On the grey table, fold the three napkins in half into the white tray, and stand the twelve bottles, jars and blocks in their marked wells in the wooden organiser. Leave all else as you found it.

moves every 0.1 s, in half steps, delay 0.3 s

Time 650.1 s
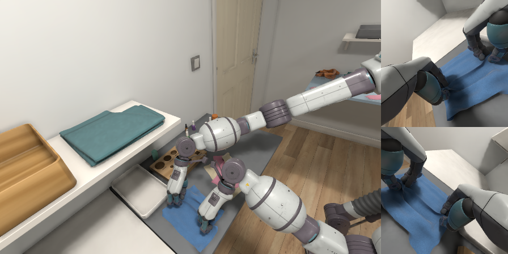C534 R470686375500600499446499416007t522546653i530573654m506573654e587617430 L502687347500600500572500569001t523449650i530430652m506426653e610668300

L498504501t502479491i498515494m501507498
Lt501483493i499513495
Lt501488496i500510497m500505499
Lt500493498i500507498m500503499
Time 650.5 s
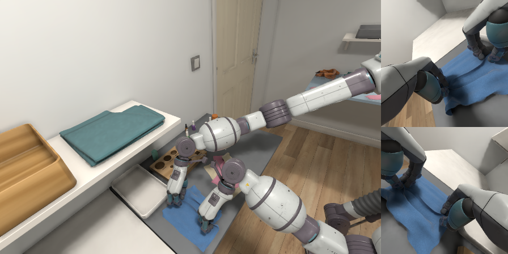C534 R470686374500600499446499416008t522545652i530573654m506573654e587617430 L502687347500600500572500569000t523449650i529430653m506428653e610668300

Lt500496499i499505499m500502499
Lt499499500i499503500m500501500
Lt499501501i500501500
Lt499502501i500499500m500500501
Lt499502501
Lt499503501i500499501
Rt501507498i500495498m500497499 Lt500495498i500504499m500502499
Rt502520493i500487495m500493497 Lt502482493i500512495m500506497
Rt504531487i500480491m500490495 L500504500t504470486i499520491m500511495
Rt504529487i499481492m500491496 Lt504469486i499521491
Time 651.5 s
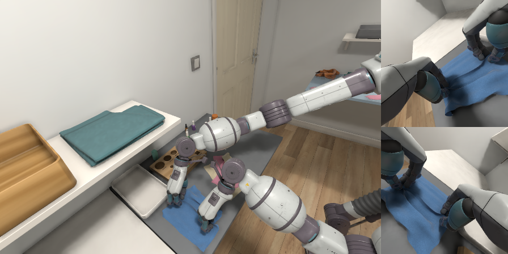C534 R470686374500600499446499416008t522545652i530573654m506573654e587617430 L502687347500600500572500569002t522452652i530430654m506428654e610668300

Rt504528487
hold
Rt505528486i501479491m501493497 Lt505469485i502523490m502511495
hold
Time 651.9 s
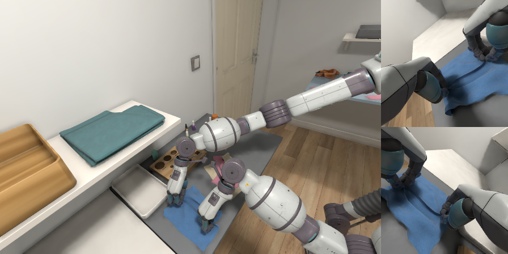C534 R470686375500600499446499416000t521553650i529569653m506566651e587617430 L502687347500600500572500569000t521450651i527430653m505430653e610668300

hold
Rt505528486m500492497
hold
Ri498480491
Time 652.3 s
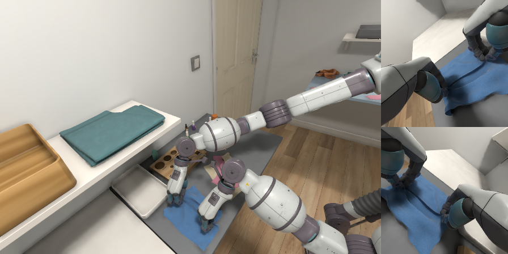C534 R470686375500600499446499416000t521554650i531568653m506566652e587617430 L502687347500600500572500569000t521450651i526430654m506430653e610668300

Rt504529486i498479491
R500500500 L501504497
R501496497i493483492m501492496 L501500497
R501492497t504528486i490486493m501491496 L501494497
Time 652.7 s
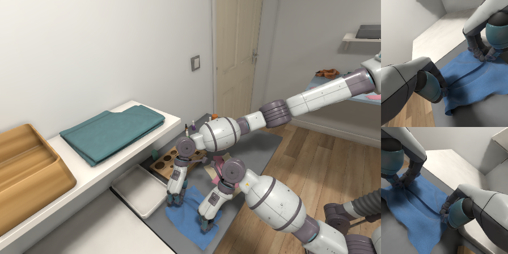C534 R470686375500600499446499416000t522554650i534566653m505565652e587617430 L502687347500600500572500569000t520450651i526430654m507430653e610668300

R501486497498498501500t504528486i491484493 L501486497
R499482498i495481491 L499482498498500501500
R500480500498502501500i498479490 L500482500497502502500
R500480500498502504500 L500482500497502502500
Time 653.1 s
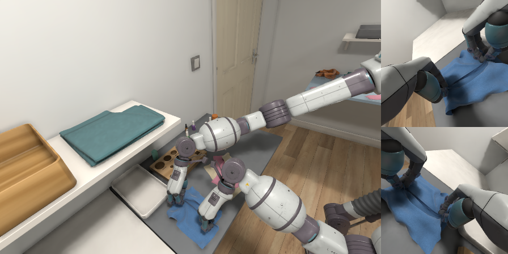C534 R470685374500600499446499416000t520556650i532566653m505566652e587617431 L502686347500600500572500569000t520450651i526430654m507430653e610668300

R501482502498502504500t506528486 L500480500497502502500
R502482499497502502500t504528486i492482491m501490495 L501480502498502504500
R502482499i490484492 L501480502498502504500
R500482500497502502500 L500482500497502502500
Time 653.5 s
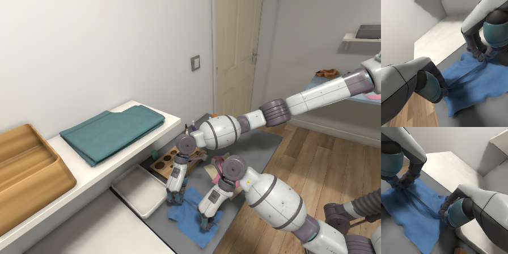C534 R470681374498600498446497416000t522556650i538564653m505566653e588617434 L502682347499600498573502568000t520450651i526430654m507430653e608667300

R500482500i491482491 L498482501497502502500
R501484502497502502500i496479490 L499484503497502502500
R500488500 L501488502
Ri503476489 L500494500498500501500
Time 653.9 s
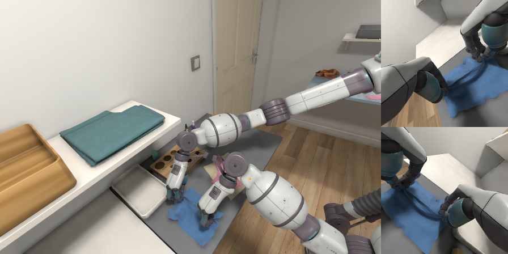C534 R470677374496600495445494417000t520557650i532566654m504566653e589618436 L502677347497600496574505567000t520450651i526430654m507430653e607667299

R499498498t508528486
L499500498
Rm502489495
hold
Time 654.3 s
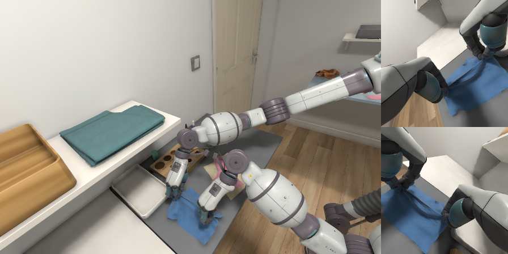C534 R470675374496600494444493417000t520556650i529569654m504566653e590618437 L502675347495600495574507567000t520450651i526430654m507430653e607666299

hold
R498492501497504502500 L499492503498502504500
R498484504493506504500 L498484504495504508500
R497476507490506506500 L496474505495504510500e492494486
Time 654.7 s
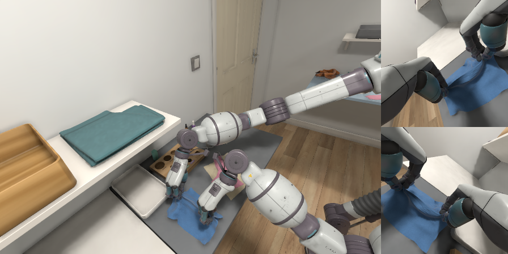C534 R470675374496600494444493417000t521557650i531568654m505566653e589618437 L502675347495600495574507567000t520450651i526430654m507430653e606666299

R494472506486508508500 L496472505491504512500
R493468507485510509500 L494468506490506514500
R493472504486510511500 L494470506490508514500
R493474504487512510500 L491472505490506514500
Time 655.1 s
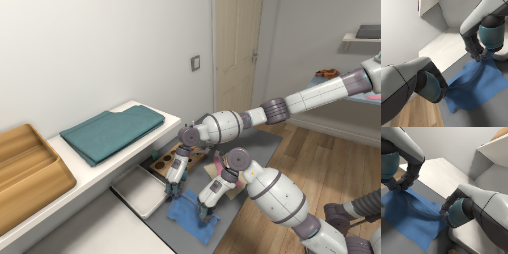C534 R469670374491599488441485421000t521556650i531568654m505566653e592620441 L500670348488599490575515564000t520450651i526430654m507430653e605665297

R493476504488514512500 L493478507490506514500
R492480503488514512500e521518522 L491480505491506512500
R493484504488514512500 L493482504491506512500
R493482504488516512500 L492482503491506512500
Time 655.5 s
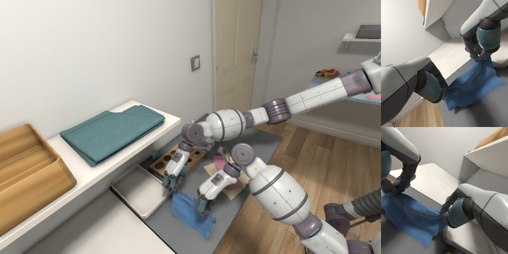C534 R467664375482596480436473428000t522556650i531568654m505565653e596624445 L498664349478596483576528559000t520450651i526430654m507430653e603664295

R494486501488516512500 L492484503491506512500
R492488503490514511500 L491486501493506511500
R491486501490514511500 L490486504491506512500
R491484501490516514500 L489486502491504512500e491492482
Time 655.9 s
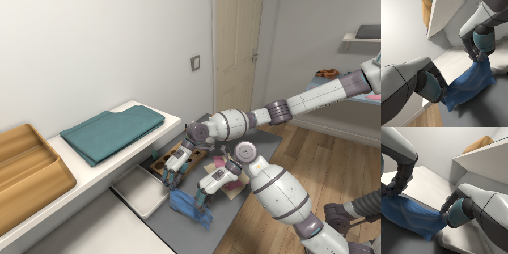C534 R465660375472593475431462438000t522556650i531568654m505565653e601629449 L496660349469592478576538553000t520450651i526430654m507430653e602663292

R491486501490516514500 L489486502491504512500
R489482502490514514500 L489482505492506514500
R491484501490510514500 L489482505491504515500
R488482500491510515500 L488482503491504515500
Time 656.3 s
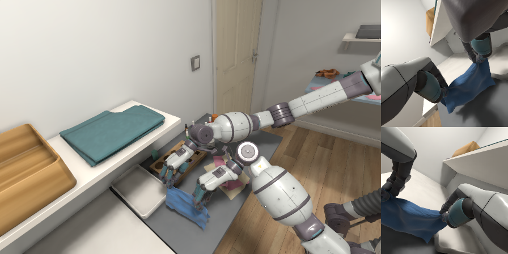C534 R462656376461588472429452449000t522556650i531568654m505565653e605633449 L494657349460588474574548548000t520450651i526430654m507430653e600662289

R487482501490510518500 L487482501491504515500
R488482500492510517500 L488482503491504515500
R489484502492508514500 L488484503492502514500
R491486501493506511500 L489488502495502510500
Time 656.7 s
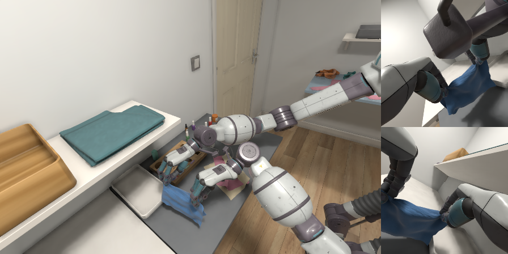C534 R460653376452582469430443457000t522556650i531568654m505565653e607637448 L491653350451582470570558543000t520450651i526430654m507430653e599661287

R494490501495504508500 L492492503495502508500
R497496499498504504500 L497496502
L499498498499500503500
Rt504529485
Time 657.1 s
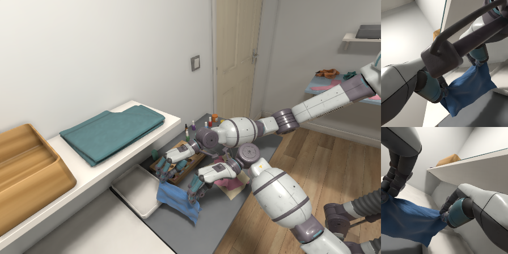C534 R457649376442575468434434464000t522556651i531568654m505565653e610641445 L488649350443575467565566538000t520450651i526430654m507430653e598660285

L500500500
hold
hold
hold
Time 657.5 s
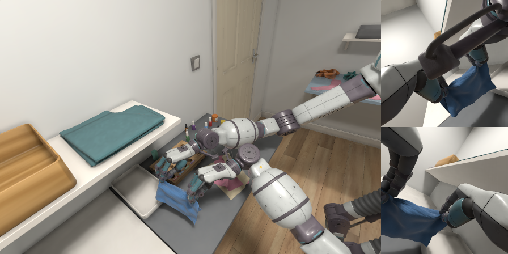C534 R457649376441575468434433465000t522556651i531568654m505565653e610641444 L488649350442574466564567537000t520450651i526430654m507430653e598660285

hold
hold
hold
hold
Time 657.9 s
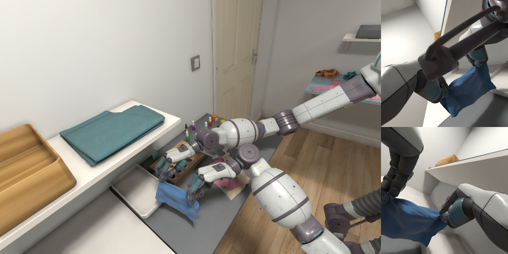C534 R457649376441575468434433465000t522556651i531568654m505565653e610641444 L488649350442574466564567537000t520450651i526430654m507430653e598660285

hold
hold
hold
hold
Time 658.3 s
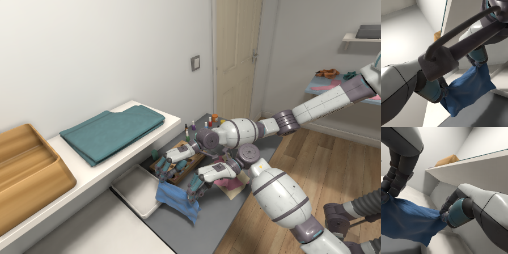C534 R457649376441575468434433465000t522556651i531568654m505565653e610641444 L488649350442574466564567537000t520450651i526430654m507430653e598660285

hold
hold
hold
B502500500
B509500500
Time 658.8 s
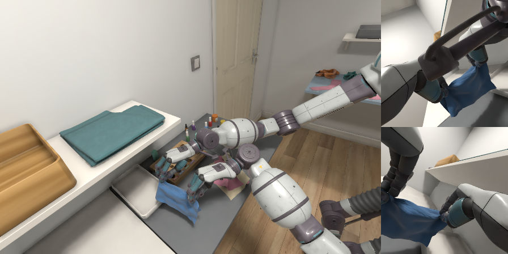C534 R457649376441575468434433465000t522556651i531568654m505565653e610641444 L488649350442574466564567537000t520450651i526430654m507430653e598660285

B521500500
R494506501 B535500500
B547500500
B556500501
B562500501
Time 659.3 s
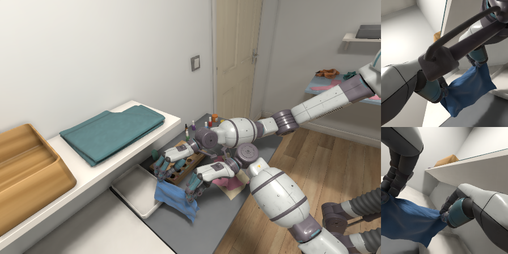C534 R453647377441574468435433465000t522556651i531568654m505565653e603641446 L484648352441574467564567537000t520450651i526430654m507430653e590660287

B565500501
B565500500
B563500500
B559500500
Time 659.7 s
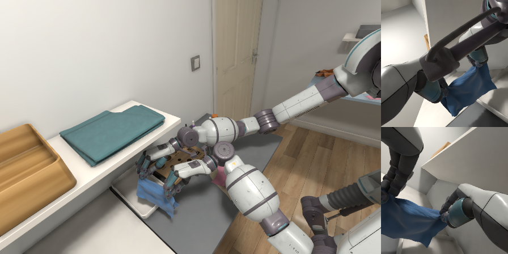C534 R429649384441574468434433465000t522556651i531568654m505565653e578641453 L460649358442574466564567538000t520450651i526430654m507430653e566660294

B552500501
B542500500
B530500500
B517500500
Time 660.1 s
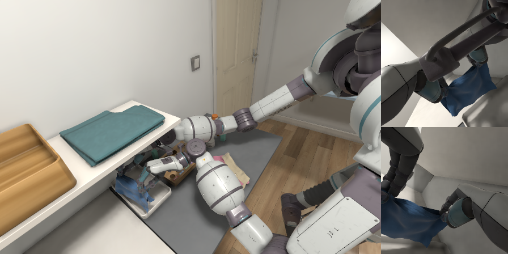C534 R403649391442575468434433465000t522556651i531568654m505565653e554641460 L434649366442574466564567538000t520450651i526430654m507430653e542660301

hold
hold
hold
hold
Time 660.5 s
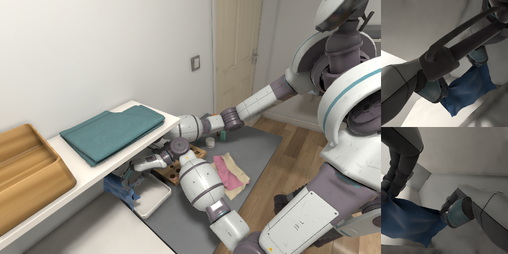C534 R392650394442575468434434465000t522556651i531568654m505565653e545641463 L423650369442574466564567538000t520450651i526430654m507430653e533660304

hold
hold
hold
hold
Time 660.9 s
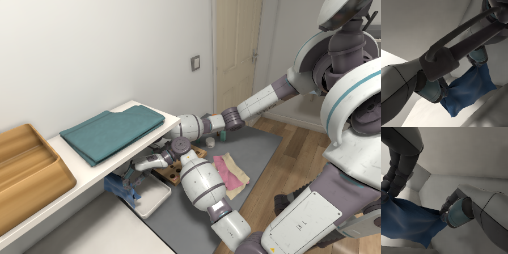C534 R393649394441575468434433465000t522556651i531568654m505565653e546641462 L424649368442574466564567538000t520450651i526430654m507430653e534660303

hold
hold
R498508501501500497500 L498508501501500497500
R497516502502500496500 L496516500502500496500
